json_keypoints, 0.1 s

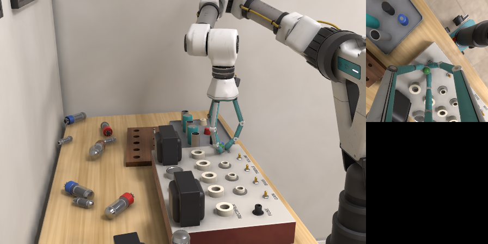R 370 -139 80, 0 0 -100, -37 93 0, 19, tips 0 -16 199, 13 3 199, -12 14 199. Base. Camera 599 983 570, -10 -93 -34, -99 11 -1
{"arm": {"points": [369.7, -138.6, 200.3, 376.7, -156.7, 80.3, 362.4, -120.7, 80.3], "thumb": [0.0, -16.0, 198.7], "index": [12.8, 2.6, 198.8], "middle": [-11.9, 13.9, 199.2]}, "base": [0.0, 0.0, 0.000]}

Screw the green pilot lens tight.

{"arm": {"points": [371.7, -137.4, 200.2, 379.5, -155.8, 80.2, 364.6, -118.6, 80.2], "thumb": [0.0, -16.3, 198.5], "index": [12.7, 3.3, 198.3], "middle": [-12.5, 14.0, 199.0]}, "base": [0.1, -0.1, 0.000]}
